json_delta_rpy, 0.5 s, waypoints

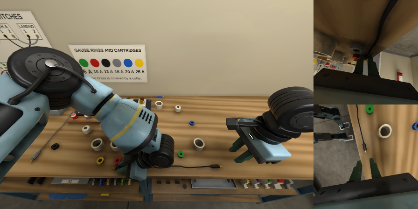R 346 -263 112, -1 9 -100, 100 3 -1, 23. L 338 136 16, -1 74 -68, -100 -1 0, 13. Base. Head 0 42. Camera 192 0 470, 74 0 -67, 0 -100 0

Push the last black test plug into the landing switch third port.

{"right": {"position": {"x": 0.0, "y": 2.0, "z": 0.0}, "rotation": {"roll": -0.2, "pitch": 0.1, "yaw": -0.3}}, "left": {"position": {"x": 0.0, "y": 0.0, "z": 8.0}, "rotation": {"roll": -1.6, "pitch": 0.1, "yaw": 0.1}, "grip": 0.00}, "base": {"forward": 0.0, "left": 0.6, "turn_left": 0.0}, "head": {"pan": -0.1, "tilt": 0.0}}
